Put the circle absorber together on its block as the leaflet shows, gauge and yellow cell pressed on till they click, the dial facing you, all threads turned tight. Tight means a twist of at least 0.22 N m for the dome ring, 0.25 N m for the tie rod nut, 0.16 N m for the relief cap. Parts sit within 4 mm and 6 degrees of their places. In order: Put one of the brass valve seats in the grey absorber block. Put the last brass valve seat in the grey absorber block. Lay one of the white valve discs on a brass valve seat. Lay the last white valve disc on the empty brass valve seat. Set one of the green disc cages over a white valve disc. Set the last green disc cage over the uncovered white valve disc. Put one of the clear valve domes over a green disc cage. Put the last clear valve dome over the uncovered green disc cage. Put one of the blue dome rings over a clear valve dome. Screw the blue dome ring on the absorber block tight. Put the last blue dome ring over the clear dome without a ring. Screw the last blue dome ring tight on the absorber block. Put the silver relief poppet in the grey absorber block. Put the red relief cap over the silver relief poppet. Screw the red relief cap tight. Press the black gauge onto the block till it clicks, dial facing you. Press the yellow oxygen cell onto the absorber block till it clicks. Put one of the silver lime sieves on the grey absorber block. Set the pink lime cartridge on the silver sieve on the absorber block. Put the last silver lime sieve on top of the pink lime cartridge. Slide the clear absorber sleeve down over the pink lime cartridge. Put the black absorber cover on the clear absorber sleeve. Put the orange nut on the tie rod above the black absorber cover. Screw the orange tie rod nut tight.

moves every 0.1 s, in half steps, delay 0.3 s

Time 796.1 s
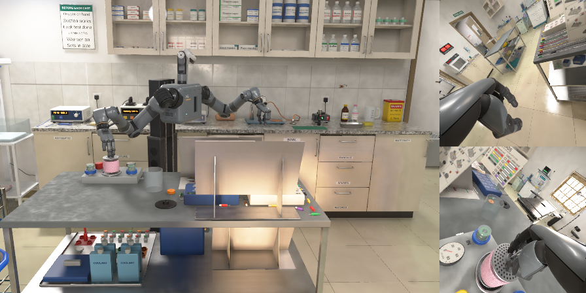C514 R355629716501600499547499412013t516535623i525565625m506562624r486542556e363616815 L575610867501600501427500569012t517473623i525434625m506456575r487460567e510604948

Rt501505499i500498499m500497499
Rt500499500i500499500m500499500
Ri500501500m500501500
Rt500498500i500502500m500502500
Rt500498500i500503500m500503500
Rt500497500i500503500m500503500
Rt500490500i501506500m500507500r500499504
Rt500489500i501506500r500498506
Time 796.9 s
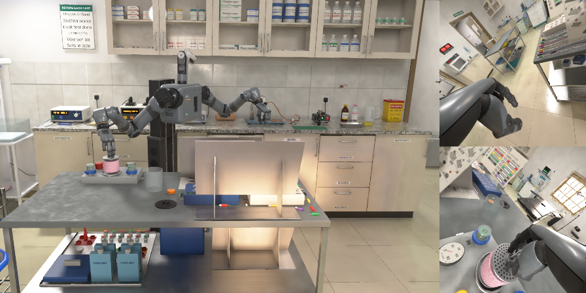C514 R355629716501600499547499412016t516533623i525567625m506564624r486542556e363616815 L575610867501600501427500569012t517473623i525434625m506456575r487460567e510604948

Rt501488500i501506500m500504500r500498508
Rt501491500
R500492500t500496501i500499500m500499500r500500505
R500472500t500502500i500499500r500500502
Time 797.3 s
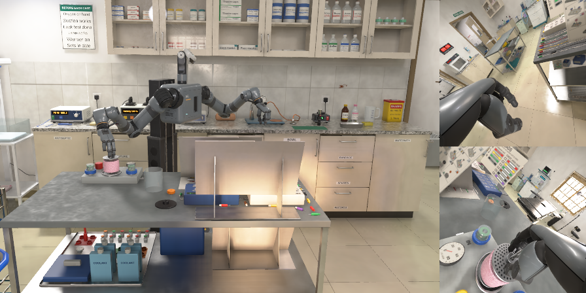C514 R355630716501600499547499412029t516526623i526573625m506570624r487541561e363616815 L575610867501600501427500569012t517473623i525434625m506456575r487460567e510604948

R499452499t500509499i500497499m500497499r500500499
R500440500t501513498i500495499m500496499r500500497
R504442499t500498500i500499500m500502500r500500501
R511456494500502500500t500494501i500500501
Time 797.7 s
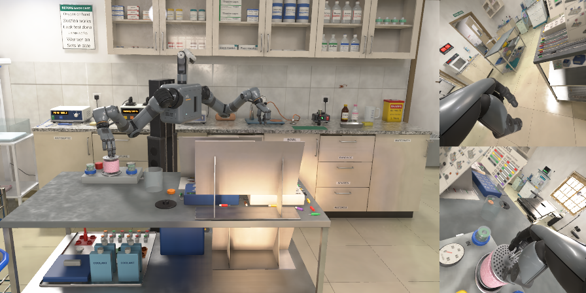C514 R355626716501600499547499412034t517522623i526573624m506570624r487540566e361614814 L575610867501600501427500569012t517473623i525434625m506456575r487460567e510604948

R521472488500504500500t499489502i500504501m500507501
R534486481500506500500
R544496477501506501500t500494500i500505500m500506500
R550500474500506500500t500496500i500504500
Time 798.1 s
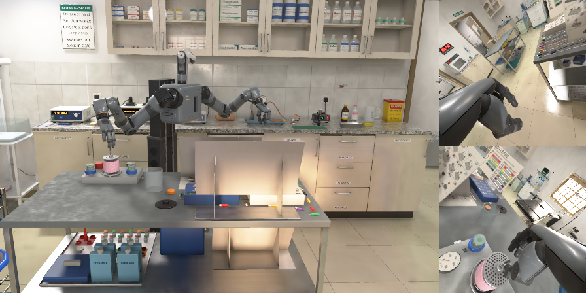C514 R357615715501600499546499411031t517524623i526572625m506571624r487540566e358611811 L575610867501600501427500569012t517473623i525434625m506456575r487460567e510604948

R553502474500506500500i500503500m500503500
R554504472500506500500t500495500i500505500m500505500
R556506471500506500500
R556506471500506500500t500494500i501506500m500506500
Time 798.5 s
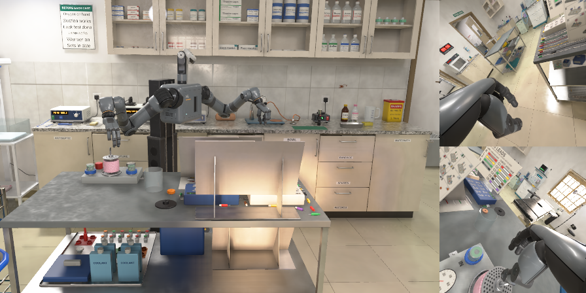C514 R367614710501600500542499409044t517517624i526577625m506577624r487540567e358612807 L575610867501600501427500569012t517473623i525434625m506456575r487460567e510604948

R556508471499506501500t500497500i500503500m500503500
R556510471499506501500t500494500i501506500m500506500
R557512470500506500500t500496500i500504500m500503500
R557512470500504500500t500493500i501507500m500507500
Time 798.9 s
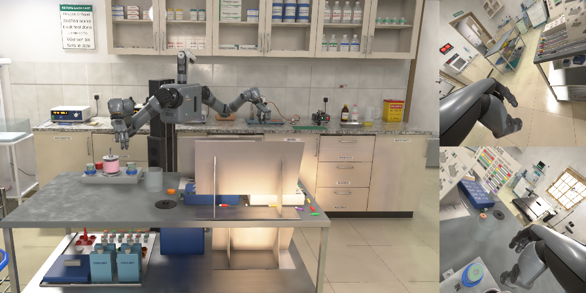C514 R379615704500600500537500407055t517511624i527582625m506583624r487540567e360613800 L575610867501600501427500569012t517473623i525434625m506456575r487460567e510604948

R556514471500506500500t500496500i500503500m500503500
R556516471499506499500t500493500i501506500m500507500
R554516472497506500500m500504500
R554518472499506501500t500493500i501507500m500507500
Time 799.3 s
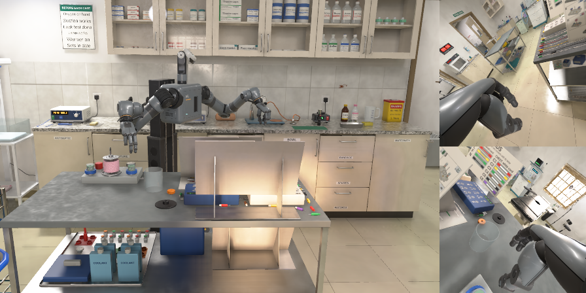C514 R390617698500600500534500406065t517506624i527588625m506587624r487540567e362614795 L575610867501600501427500569012t517473623i525434625m506456575r487460567e510604948

R551520472500506500500m500504500
R550522474500506500500t500494500i501506500m500507500
R548524475500506500500
R546528478500504500500t501494499i501505499m500506500
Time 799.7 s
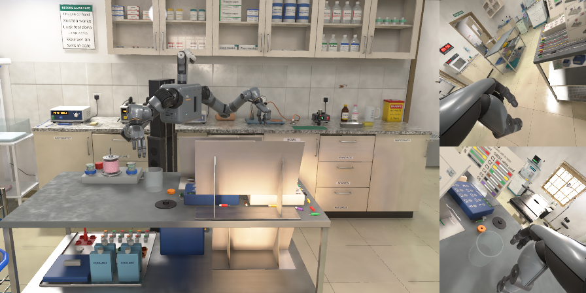C514 R404622691499600500528500404081t516498624i528596625m506595624r487540567e366617786 L575610867501600501427500569012t517473623i525434625m506456575r487460567e510604948

R537530481500504500500i500504499m500505500
R530534485499506499500t501495498i501505499m500506500
R519528490t500496499
R509512497500502500500
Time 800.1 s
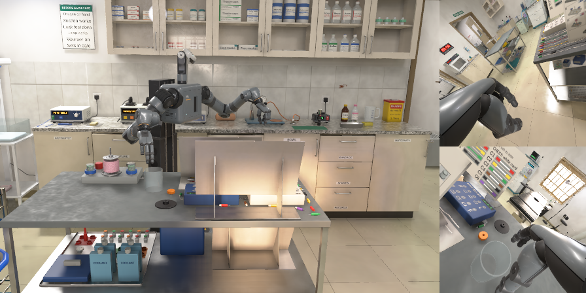C514 R414627685499600500525501403094t517491623i529602624m506602625r487540567e371618780 L575610867501600501427500569012t517473623i525434625m506456575r487460567e510604948

hold
hold
hold
hold
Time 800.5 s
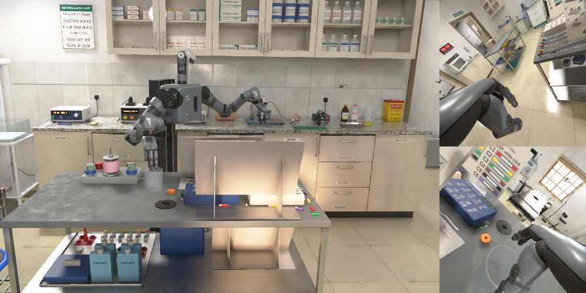C514 R417632684499600500522500402096t517487622i529606624m506607625r487540567e373619780 L575610867501600501427500569012t517473623i525434625m506456575r487460567e510604948

hold
R499498499
hold
hold
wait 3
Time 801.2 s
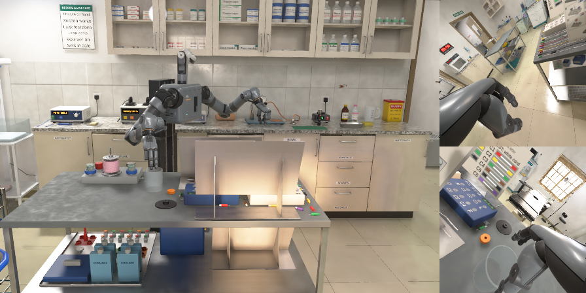C514 R417632683499600500522500402096t517487622i529606624m506607625r487540567e372619780 L575610867501600501427500569012t517473623i525434625m506456575r487460567e510604948

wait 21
R500520503
R501540504
R501546501
R500540500
R500524500
R500508500
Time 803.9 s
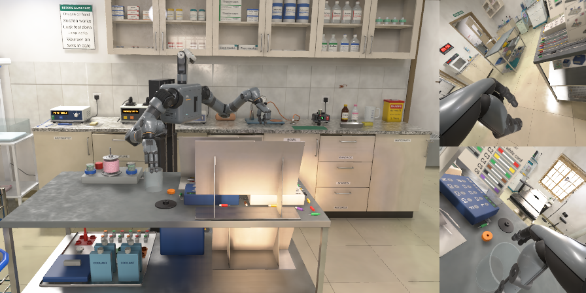C514 R417638684499600500522500402096t517487622i529606624m506607625r487540567e373621783 L575610867501600501427500569012t517473623i525434625m506456575r487460567e510604948

hold
Rt500509502i500498501m500497500
Rt500511502i500495501m500495500
Rt500510501m500495500
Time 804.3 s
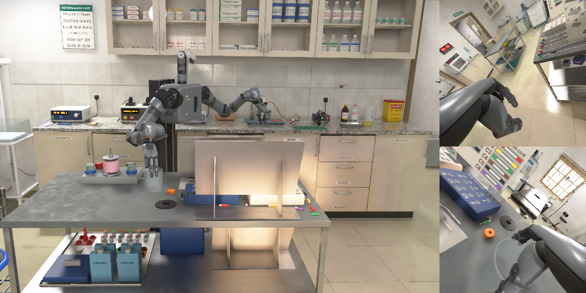C514 R417642684499600500522500402096t517487622i529606624m506607625r487540567e373622784 L575610867501600501427500569012t517473623i525434625m506456575r487460567e510604948

Rt500501500i500502499m500495500
Rm500495500
Rm500495500
Rt500502500i500496501m500499500
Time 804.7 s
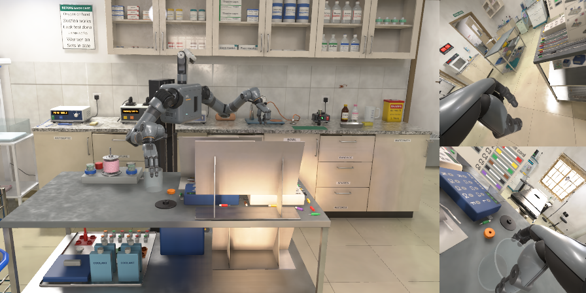C514 R417642684499600500522500402090t517496623i529603624m506601624r487540567e373622784 L575610867501600501427500569012t517473623i525434625m506456575r487460567e510604948

Rt500509501i499492502m500498500r500500499
Rt500516502i499490503m500495501r500500497
Rt500518502i499491502m500492500
Rr500500497
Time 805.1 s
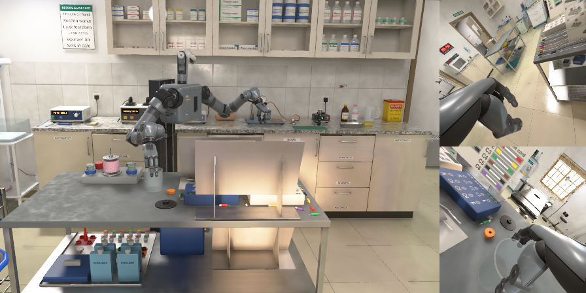C514 R417642684499600500522500402088t517496623i529602624m506599624r487540567e373622784 L575610867501600501427500569012t517473623i525434625m506456575r487460567e510604948

Ri499490502m500491500r500500497
Rt501517501m500491500r500500497
Rr500500497
hold
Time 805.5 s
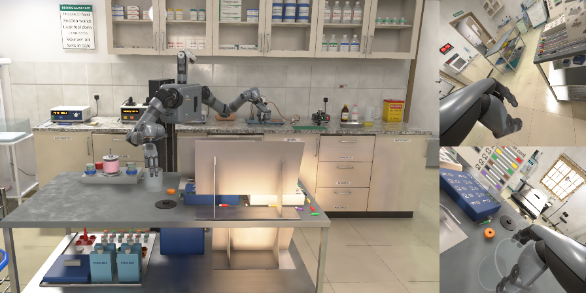C514 R417642684499600500522500402086t516497624i528600625m506599625r487540563e373622784 L575610867501600501427500569012t517473623i525434625m506456575r487460567e510604948

R499496501r500501497
R497478503
R493452504
R481428510t502517501r500501498
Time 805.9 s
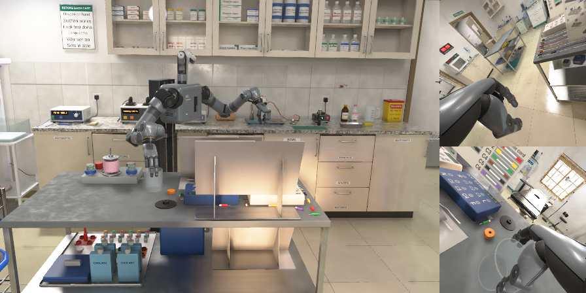C514 R417641684499600500522500402085t516498624i528600625m506599625r487541559e373622784 L575610867501600501427500569012t517473623i525434625m506456575r487460567e510604948

R467412518
R452410525
R440414530
R433420534
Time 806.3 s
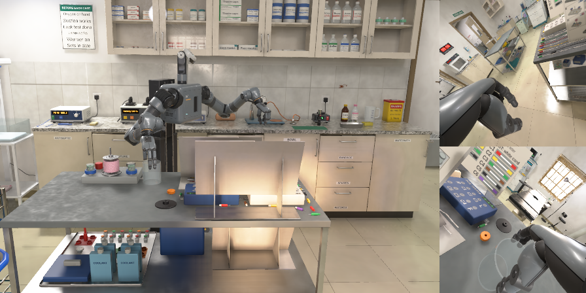C514 R413627686500600500522500402085t517498623i528600625m506598625r487542557e370619782 L575610867501600501427500569012t517473623i525434625m506456575r487460567e510604948

R430426537
R426432539500500500500
R422436540
R419442543
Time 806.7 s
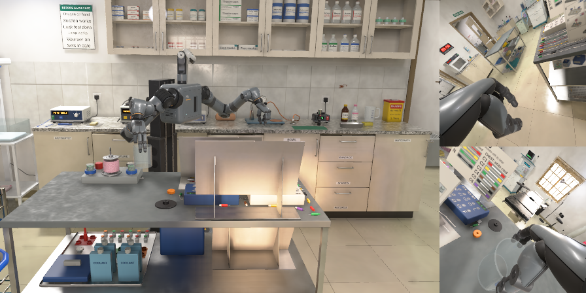C514 R399609694500600500522500402085t517498623i528600625m506598625r487542556e365615784 L575610867501600501427500569012t517473623i525434625m506456575r487460567e510604948

R415448544e460466536
R412454544e457462542
R409458547e473476535
R412470547
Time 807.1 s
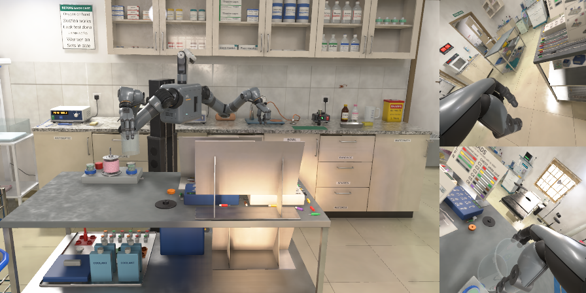C514 R382597703500600499522499402085t517498623i528600625m506598625r487542556e359610790 L575610867501600501427500569012t517473623i525434625m506456575r487460567e510604948

R415484544
R430504534
R454518522
R480516511
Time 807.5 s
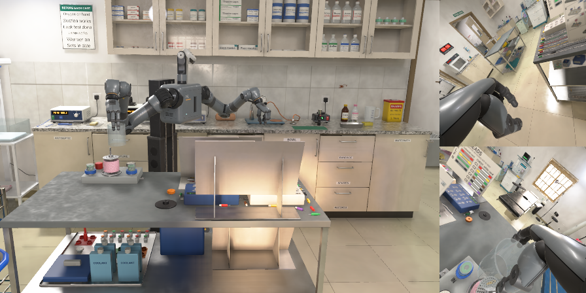C514 R362590713500600499522499402085t517498623i528600625m506598625r487542556e355607797 L575610867501600501427500569012t517473623i525434625m506456575r487460567e510604948

hold
R501500499
Ri500492501r500501500
R500502500
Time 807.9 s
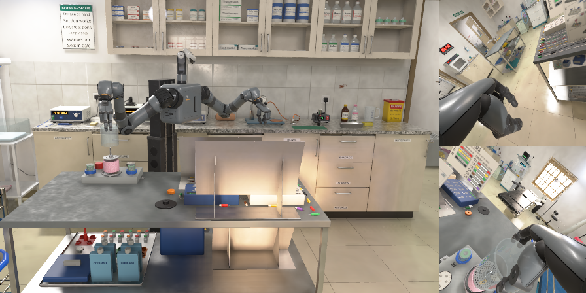C514 R356593716500600500522500402085t517498623i528600625m506598625r487542556e356608801 L575610867501600501427500569012t517473623i525434625m506456575r487460567e510604948

R500512500
R500526500
R500536500
R500542500
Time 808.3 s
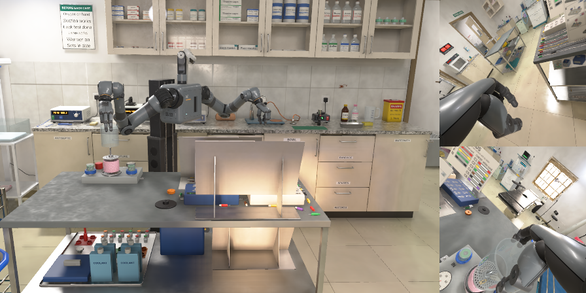C514 R356594716500600500522500402085t517498623i528599624m506598625r486543556e356609802 L575610867501600501427500569012t517473623i525434625m506456575r487460567e510604948

R500544500
R500542500
R500534500
R500524500
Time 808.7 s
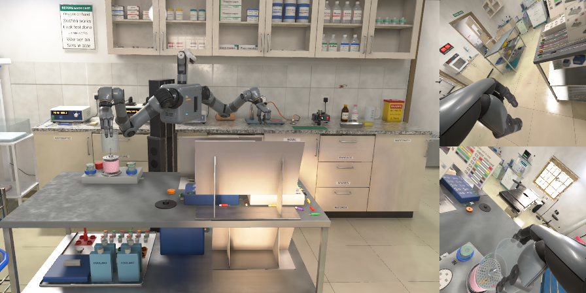C514 R356603716500600500522500402085t517498623i528599624m506598625r486543556e359613806 L575610867501600501427500569012t517473623i525434625m506456575r487460567e510604948

R500518500t500517502i500493502
R500516500
R500508500
hold
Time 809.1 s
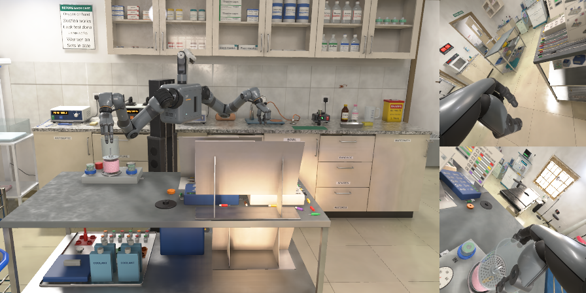C514 R356609716500600500522500402085t517498623i528600624m506598625r486543556e362616808 L575610867501600501427500569012t517473623i525434625m506456575r487460567e510604948

hold
R500518500
R500538500
R499546501
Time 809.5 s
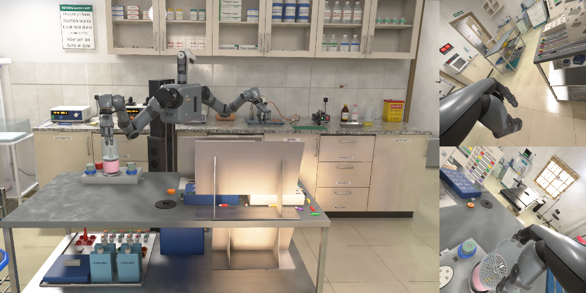C514 R356611716500600500522500402085t516498624i528600625m506599625r486543556e362616808 L575610867501600501427500569012t517473623i525434625m506456575r487460567e510604948

R501544501
R501544501
R500544500
R500540500
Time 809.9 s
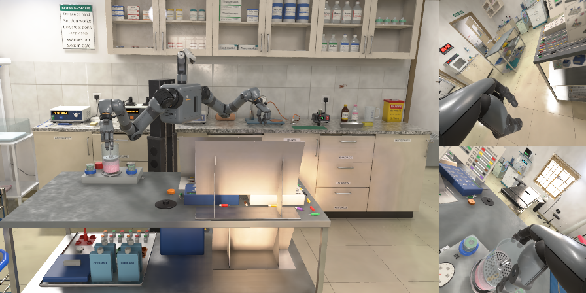C514 R356620716500600500522500402085t516498624i528600625m506599625r486543556e366619812 L575610867501600501427500569012t517473623i525434625m506456575r487460567e510604948

R500536500
R500526500
R501518501
R500508500
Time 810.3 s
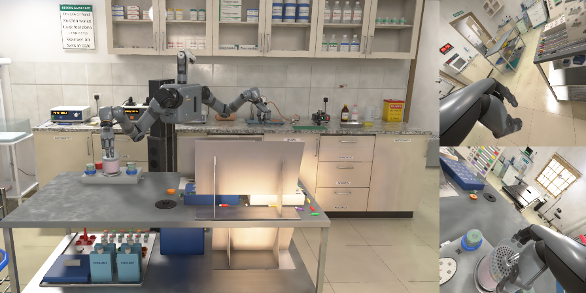C514 R355629716500600500522500402085t516498624i528600625m506599625r486543556e370622815 L575610867501600501427500569012t517473623i525434625m506456575r487460567e510604948

hold
hold
R500500500t501509501i500496501m500495500
Rt500499500i500499500m500499500
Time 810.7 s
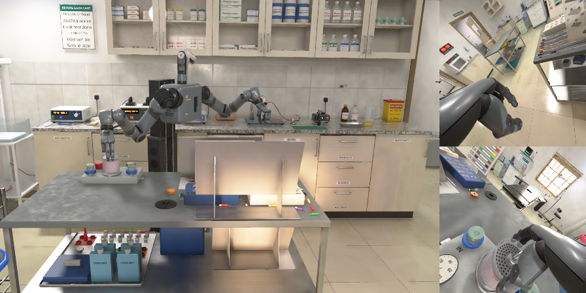C514 R356632716500600500522500402087t517496624i528600625m506599624r486543556e371623815 L575610867501600501427500569012t517473623i525434625m506456575r487460567e510604948

Ri500501500m500501500
Rt500499500i500502500m500502500
Rt500499500i500502500m500503500
Rt500498500i500502500m500503500
Rt500494499i500504499m500505500r500499504
Rr500499505
Rt501496499r500499505
Rr500499505
Ri500499500r500499505
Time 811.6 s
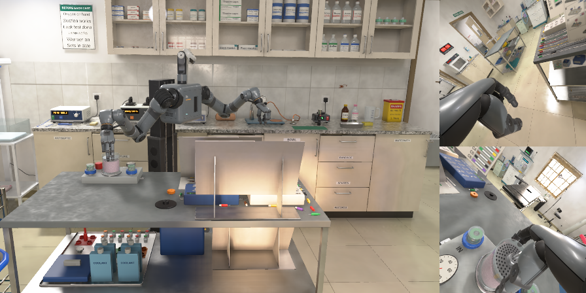C514 R356631716500600500522500402096t516492623i529605624m506603625r486543557e371623815 L575610867501600501427500569012t517473623i525434625m506456575r487460567e510604948

Rr500499504
R500490500
R499472501
R499452501
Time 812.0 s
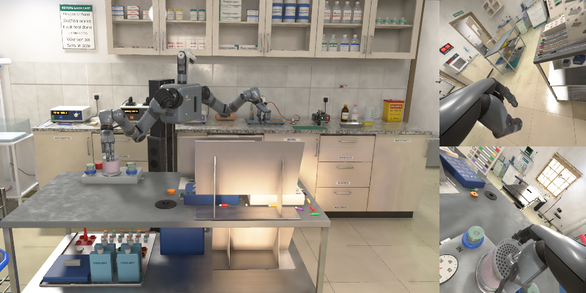C514 R356632716500600500522500402096t517488622i529606623m506606625r487541564e371623815 L575610867501600501427500569012t517473623i525434625m506456575r487460567e510604948

R500440500e478484477
R501438499e479484473
R503440497501498499500
R510446490t500502500i500501499m500499500
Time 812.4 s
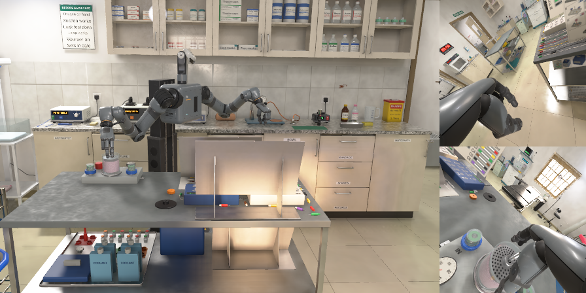C514 R356624716500600500522500402096t517488622i529602625m506606625r487540566e367620813 L575610867501600501427500569012t517473623i525434625m506456575r487460567e510604948

R523450478500496500500t500507502i500499501m500496501r500500499
R540460461500494500500t500504501m500495500r500500501
R557478444500494500500t500506502i500501500m500499500r500500501
R569496433500494500500t500509502i500498500m500498500r500500499
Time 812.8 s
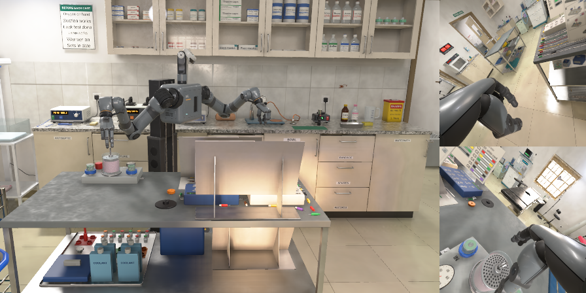C514 R357613715500600500523500403096t517488622i529601625m506605625r487540566e363617808 L575610867501600501427500569012t517473623i525434625m506456575r487460567e510604948

R573510429500494500500t500502500i500498500m500497500r500499500
R572520430500494500500t500502499i500497499m500496500r500499500
R570528432499494501500i500498499m500496500r500500501
R570532432497496500500t500502500i500497500m500495500
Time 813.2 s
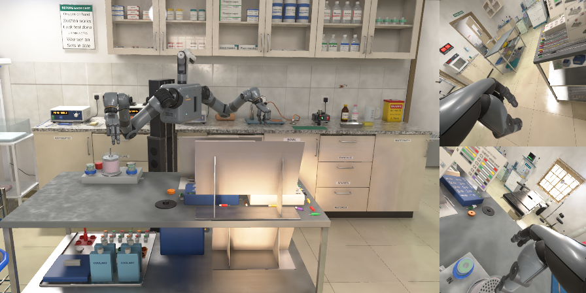C514 R370607702500600501528501404086t517498625i528599626m506601625r487540566e361613793 L575610867501600501427500569012t517473623i525434625m506456575r487460567e510604948

R570536432497496500500t500502500i500497500
R569540433497494500500t500505500i500495500m500495500
R567542434499494499500t500504500m500496500
R567544434499494499500t499504500i500496500m500495500
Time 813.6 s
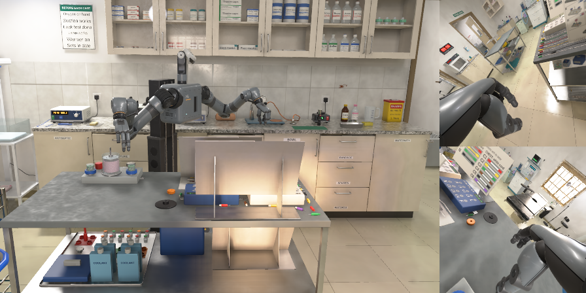C514 R386614686500600501531501405081t517499624i528595625m506596625r487540567e365613781 L575610867501600501427500569012t517473623i525434625m506456575r487460567e510604948

R567544434497494500500i500499500m500499500
R567546434497496500500t500506500i500497500m500497499r500500498
R566548436499496501500t500503500i500496500m500496500r500500499
R564550437499494501500t500503500i500495500m500495500r500500501
